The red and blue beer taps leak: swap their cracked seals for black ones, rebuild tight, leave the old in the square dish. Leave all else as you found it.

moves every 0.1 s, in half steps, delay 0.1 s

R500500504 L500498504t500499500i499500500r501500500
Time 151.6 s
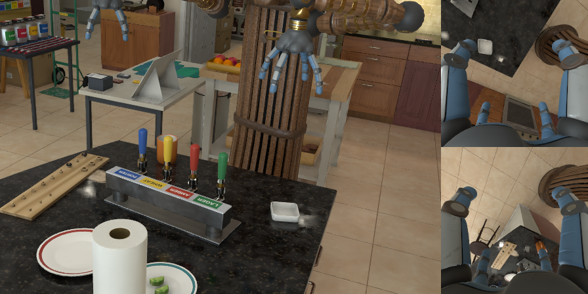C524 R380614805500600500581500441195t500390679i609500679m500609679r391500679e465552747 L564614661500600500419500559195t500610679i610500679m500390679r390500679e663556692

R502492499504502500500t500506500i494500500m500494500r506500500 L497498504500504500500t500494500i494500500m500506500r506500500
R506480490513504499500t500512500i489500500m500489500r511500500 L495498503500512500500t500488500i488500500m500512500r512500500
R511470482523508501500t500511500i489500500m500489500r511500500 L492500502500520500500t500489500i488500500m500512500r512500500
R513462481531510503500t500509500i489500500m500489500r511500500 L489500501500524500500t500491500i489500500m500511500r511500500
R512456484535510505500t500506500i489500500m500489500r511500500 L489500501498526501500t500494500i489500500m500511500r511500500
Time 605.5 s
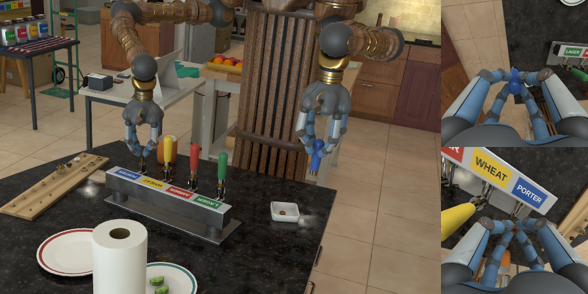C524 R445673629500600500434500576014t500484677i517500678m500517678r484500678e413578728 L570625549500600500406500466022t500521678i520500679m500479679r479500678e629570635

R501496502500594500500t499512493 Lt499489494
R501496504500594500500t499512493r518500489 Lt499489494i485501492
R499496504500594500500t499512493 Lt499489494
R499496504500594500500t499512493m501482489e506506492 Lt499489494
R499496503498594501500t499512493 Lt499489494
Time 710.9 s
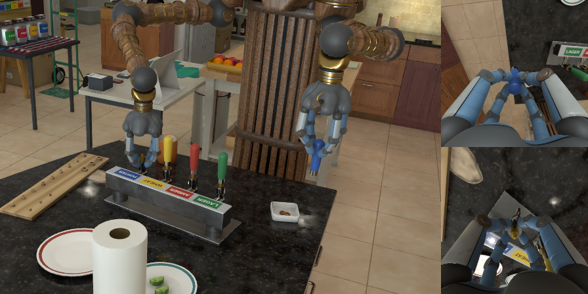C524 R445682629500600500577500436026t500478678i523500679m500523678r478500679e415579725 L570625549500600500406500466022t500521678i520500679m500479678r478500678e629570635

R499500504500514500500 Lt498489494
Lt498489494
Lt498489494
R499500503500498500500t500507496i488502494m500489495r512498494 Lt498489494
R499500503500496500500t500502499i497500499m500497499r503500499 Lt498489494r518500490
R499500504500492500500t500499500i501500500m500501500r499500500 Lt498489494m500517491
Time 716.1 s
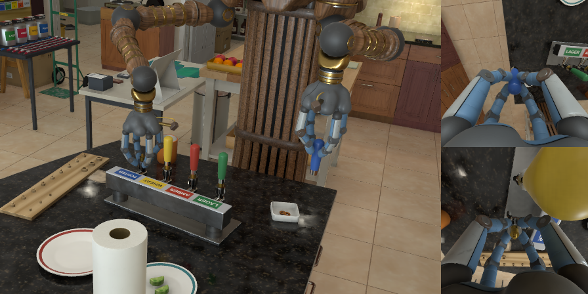C524 R445682629500600501408500460025t500478679i523500678m500523678r478501679e414583726 L570625549500600500406500466022t500521678i520500679m500479678r478500678e629569635

R499498503500594500500 Lt498489494
R499498503500594500500 Lt498489494
R499498503499594503500 Lt498489494
R499498503499594503500 Lt498489494r517500490
R497498503500594500500 Lt498489494
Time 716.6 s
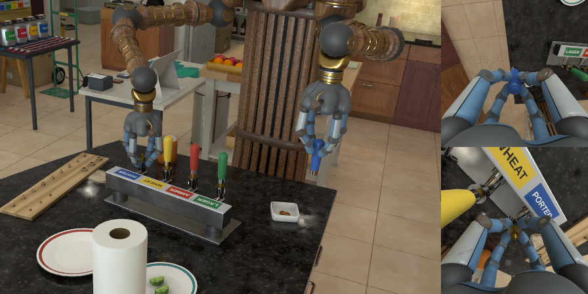C524 R445682629500600500412500547025t500478679i523500678m500522678r478500679e415583726 L570625549500600500406500466022t500521678i520500679m500479678r478500678e629569635

R497498503500594500500 Lt498489494r517500491
R497498503498594501500e504508494 Lt498489494
R497498503498594501500 Lt498489494
R497498503500594500500i476498486 Lt498489494r518500490
R497498503501594502500 Lt498489494
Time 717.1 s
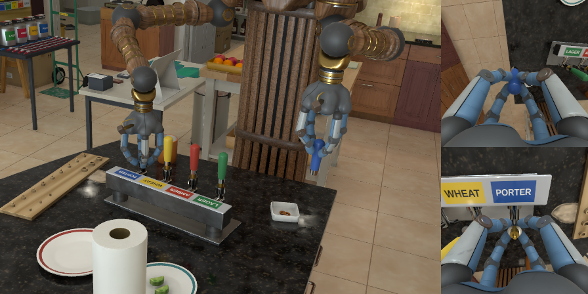C524 R445682629500600500483500599025t500478679i523500678m500522678r478500679e414583726 L570625549500600500406500466022t500521678i520500679m500479678r478500678e629569635

R497498503501594502500 Lt498489494
R497498503501594502500 Lt498489494
R497498505500594500500 Lt498489494
R497498505500594500500 Lt498489494
R497498505500590500500 Lt498489494
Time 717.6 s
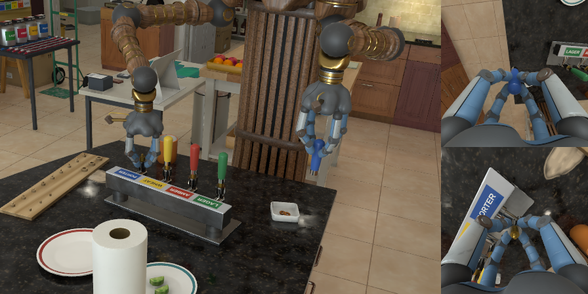C524 R445682629500600500566500575025t500478679i523499678m501522678r479501678e415581726 L570625549500600500406500466022t500521678i520500679m500479678r478500678e629569635

R497498505500578500500t500518490i475501485m498475485r525497485 Lt498489494
R497498505500564500500i475504485m495475485r524494485 Lt498489494
R497498505500550500500i475507485r524491485 Lt498489494
R498498507500536500500i475509485m490476485r523489485 Lt498489494
Ri475510485r523488486 Lt498489494
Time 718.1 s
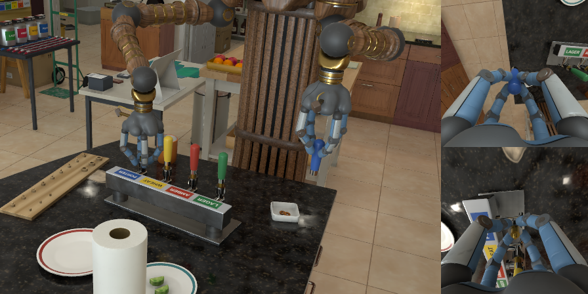C524 R445682629500600500599500517024t500479678i523495678m507522678r480506678e415580726 L570625549500600500406500466022t500521678i520500679m500479678r478500678e629569635

Rm489476486r523487486 Lt498489494
Ri475512486m488476486r523486486 Lt498489494
Lt498489494
Rt500510495i486504493m496486493r514493493 L493496511t498489494
Rt500501499i498500499m500498499r502500499 L477498520t498489494
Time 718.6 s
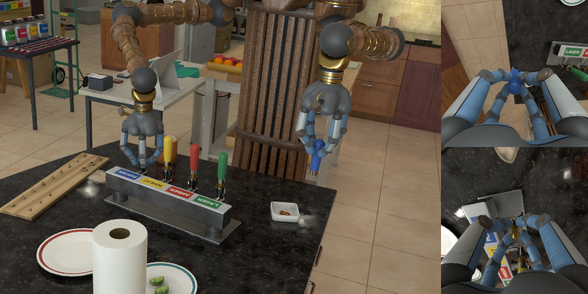C524 R445682629500600500599500510024t500479678i523495678m506522678r480506678e415580726 L570625549500600500406500466022t500521678i520500679m500479678r478500678e629569635

R498496507t500499500i501500500m500501500r499500500 L457498531500504500500t498489494
R498496507t500499500i501500500m500501500r499500500 L438498543500510500500t498489494r517500491
R499496504500502500500t500498499i502501499m499501499r499499499 L422496552500514500500t498489494e465502496
R499496504t500498499i503500499m500502499r499499499 L412498560500514500500t498489494e456500493
R499494504t500493500i506502500m497507500r493496499 L408498561500514500500t498489494r518500490e452504494
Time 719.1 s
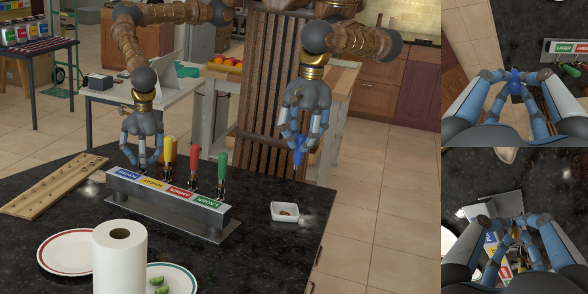C524 R445682629500600500600500509029t500476679i524494678m507525678r477507679e415580726 L557625557500600500404500472022t500521678i520500679m500479678r478500678e627570635

R499490503i505504501m496507501r492495500 L408498561500514500500t498489494e448506494
R501480502500496500500m495504501r493494500 L409498563503514501500t498489494e444508495
R501466502500490500500i502503501r497496501 L411498562503514501500t498489494r517500491e442506498
R501456504500488500500r500498501 L410500560500514500500t498489494e434502498
R501450504500488500500i501501500m499500500 L408498561500512500500t498489494e433506501
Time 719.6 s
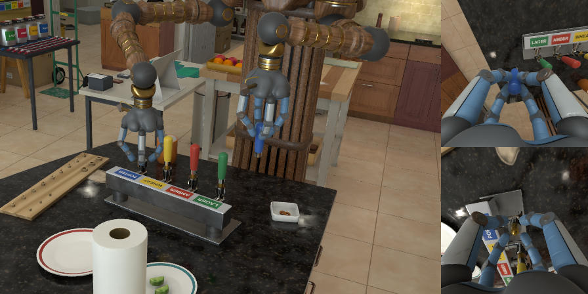C524 R445678629500600500599500512042t500469679i530499678m501531678r469501678e415577726 L531626574500600500401500485022t500521678i520500679m500479678r478500678e617570634

R494446506500488500500 L409498563501512502500t498489494r518500491e429506500
R478436511500490500500i500501500 L410500560501514502500t498489494e430504504
R461434521 L410498560500514500500t498489494r518500490e425500507
R437436533 L411498562500514500500t498489494e421504509
R419448541502504499500 L411500562501514502500t498489494e417506510
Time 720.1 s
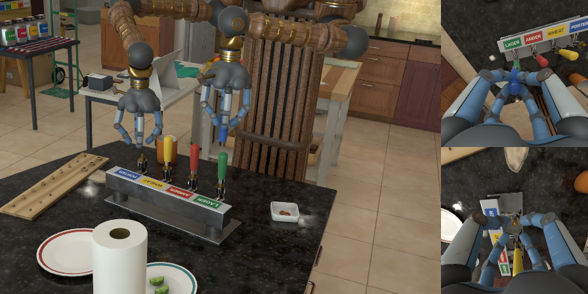C524 R440662631500600500598500521042t500469679i531500679m501531678r469500679e412569731 L506626590500600500400500498022t500521678i520500679m500479678r478500678e600570634

R409460544502508499500 L410500560501512502500t498489494r517500491e419502516
R407468545500508500500 L410498560498512501500t498489494
R408470547500508500500 L412498560500514500500t498489494
R410470546500508500500 L415498561501514502500t498489494
R410470546500508500500 L414500559499514503500t498489494e411498531
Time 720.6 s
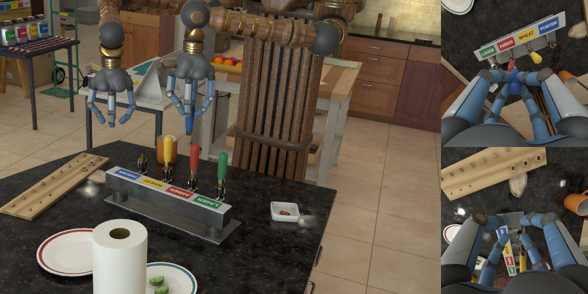C524 R415651643500600500599500515042t500469679i531500679m501531678r469500679e403563747 L480626606501600500401501510022t500521678i520500679m500479678r479500678e579570639

R411470543501508502500 L414500559499514503500t498489494e409496536
R409470544501508502500 L414500559500512500500t498489494e405504545
R414472545500506500500 L418512558500512500500t498489494e407506549
R421474540500504500500 L423528554499512503500t498489494
R433476534 L438544543499510503500t498489494
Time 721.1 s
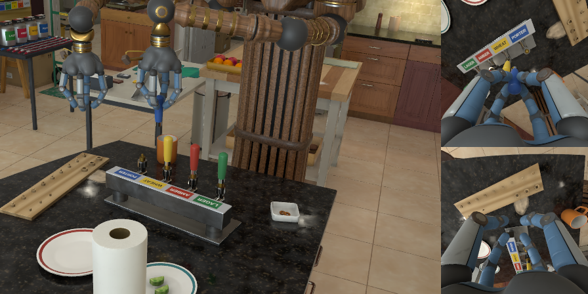C524 R389644655501600500600499508042t500469679i531500679m501531678r469500679e398560760 L455628622501600501403501523022t500521678i520500679m500479678r479500678e556570649

R451480524 L461562529t498489494
R473488515501498502500 L481566519501502502500t498489494
R492492507 L494556508t498489494
L503538503t498489494i485500492
L505520503t498489494
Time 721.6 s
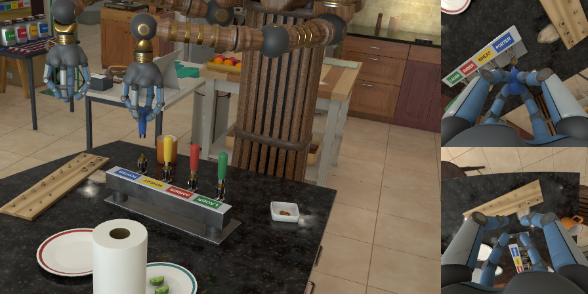C524 R376640661500600500600500509042t500469679i531500679m501531678r469500679e397559764 L444643629500600501404500528022t500521678i520500679m500479678r479500678e546579654

L505508503498500501500t498489494
L503502503t498489494
Lt498489494
Lt498489494
R504498501 Lt498489494
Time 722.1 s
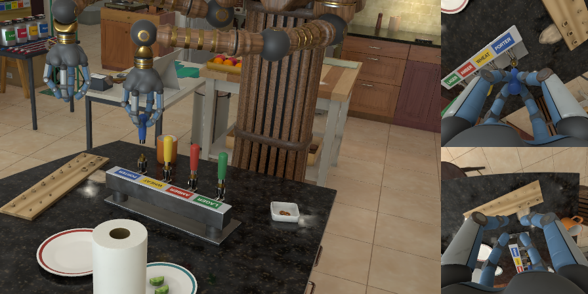C524 R376640661500600500600500509042t500469679i531500679m501531678r469500679e397559764 L444647630500600500404500528022t500521678i520500679m500479678r479500678e547581654

Lt498489494
Lt498489494
Lt498489494
Lt498489494
Lt498489494
Lt498489494m499517491
Lt498489495
Lt498489495
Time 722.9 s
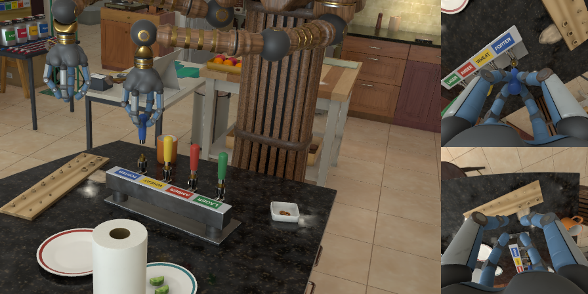C524 R376640661500600500600500509042t500469679i531500679m501531678r469500679e397559764 L444647629500600500404500528022t500521678i520500679m500479678r478500678e547581654

R506496500 Lt498489494
R508496499 Lt498489494
Lt498489494
Lt498489494
Lt498489494m500517491
Lt498489494
L504504501t498489494e486500509
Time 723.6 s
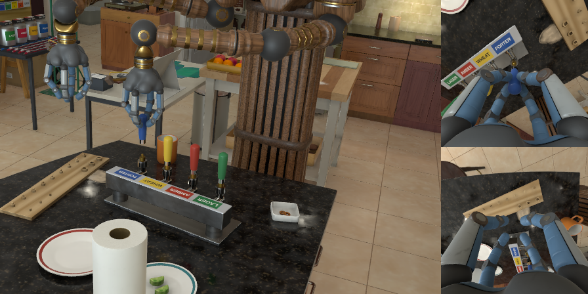C524 R377640660500600500600500509042t500469679i531500679m501531678r469500679e397559764 L444647629500600500404500528022t500521678i520500679m500479678r478500678e547581654

L506514500t498489494e490502507
L506522500t498489494
L504528501t498489494i485501492
L504528501t498489494
L505522503t498489494
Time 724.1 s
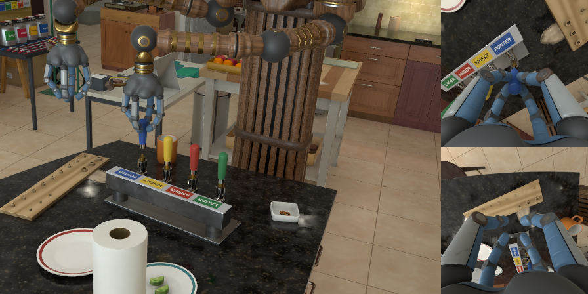C524 R377640661500600500600500509042t500469679i531500679m501531678r469500679e397559764 L444652629500600500404500528022t500521678i520500679m500479678r478500678e547582654

L505516503t498489494
L505510503t498489494
L503506503t498489494
L503506503t498489494
Lt498489494
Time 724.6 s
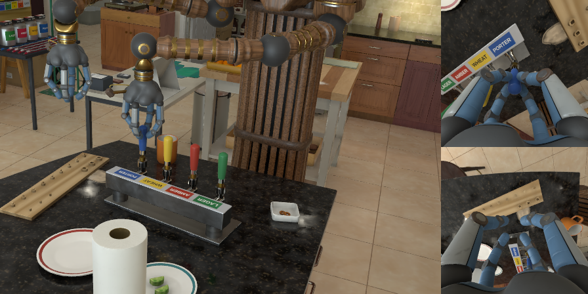C524 R377640661500600500600500509042t500469679i531500679m501531678r469500679e397559764 L444657629500600500404500528022t500521678i520500679m500479678r478500678e547585654

L504500501t498489494
Lt498489494
Lt498489494
Lt498489494
L505498503t498489494
L505500503t498489494
L503502503500516500500t498489494
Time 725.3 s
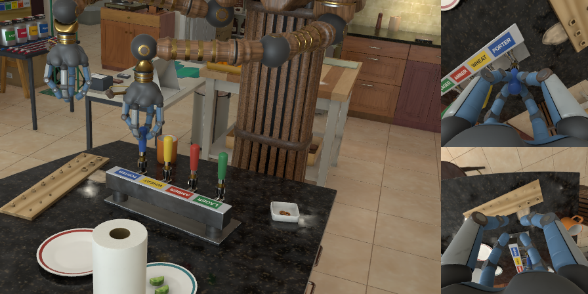C524 R377640661500600500600500509042t500469679i531500679m501531678r469500679e397559764 L444658629500600500404500528022t500521678i520500679m500479678r478500678e547586654

L503500501500538500500t498489494
L504498501500560500500t498489494e487500511
L505498503500580500500t498489494
L505498503500590500500t498489494
L505498503500592500500t498489494e484496509
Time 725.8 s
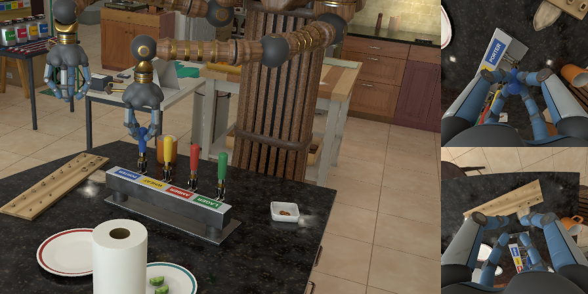C524 R377640661500600500600500509042t500469679i531500679m501531678r469500679e397558764 L444658629500600500431500572022t500521678i520500679m500479678r478500678e547586654

L504498501500592500500t498489494
L504498501500590500500t498489494
L504498501500590500500t498489494
L505498503500592500500t498489494e484500509
L505498503500592500500t498489494
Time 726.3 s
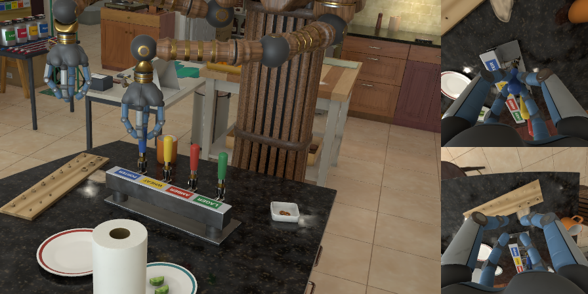C524 R377640661500600500600500509042t500469679i531500679m501531678r469500679e397559764 L444658629500600500512500599022t500521678i520500679m500479678r478500678e547586654

L504498501500592500500t498489494
L504498501500592500500t498489494e487502511
L503498503500592500500t498489494r518500490
L503498503500590500500t498489494e485498511
L505498503500590500500t498489494
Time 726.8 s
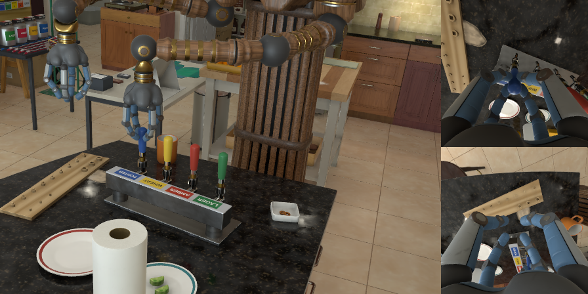C524 R377640660500600500600500509042t500469679i531500679m501531678r469500679e397558764 L444658629500600500584500554022t500521678i520500679m500479678r478500678e547585654

L504498501500592500500t498489494r517500491
L504498501500592500500t498489494e487502511
L503498501500592500500t498489493
L503498501500592500500t498489494r518500490e486500509
L505498503498592501500t498489494
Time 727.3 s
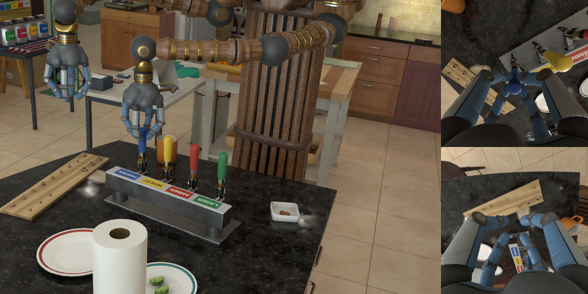C524 R377640660500600500600500509042t500469679i531500679m501531678r469500679e397558764 L444658629500600500595500469022t500521678i520500679m500479678r478500678e547585654

L504498501500590500500t498489494r517500491e489502510
L504498501500590500500t498489494
L505498503500592500500t498489494
L505498503500592500500t498489494e489502510
L503498503500592500500t498489494
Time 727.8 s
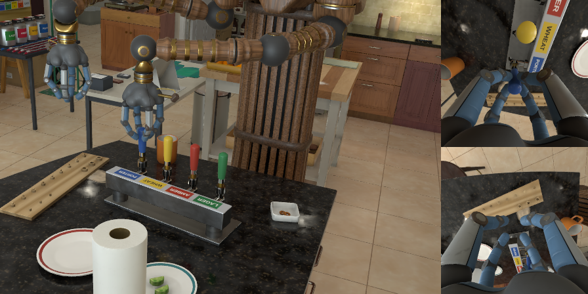C524 R377640660500600500600500509042t500469679i531500679m501531678r469500679e397560764 L444658629501600500537500407022t500521678i520500679m500479678r478500678e547585654

L503498503501592502500t498489494
L505496503501592502500t498489494e492502507
L504494501498592501500t498489494
L503492501498592501500t498489494
L503492503500592500500t498489494r518499490e487500511
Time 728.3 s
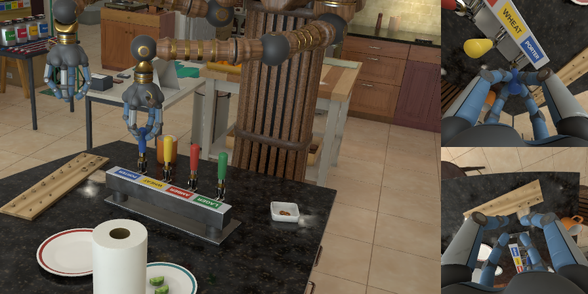C524 R377640660500600500600500509042t500469679i531500679m501531678r469500679e397558764 L444658629500600500452500412022t500521678i520500679m500479678r478500678e547584654

L505490503500590500500t498489494e490494509
Re501516485 L505488503501586502500t498489494e487496511
L505490503501556502500t498489494e490500507
Lt498489494
L503490503500504500500t498489494
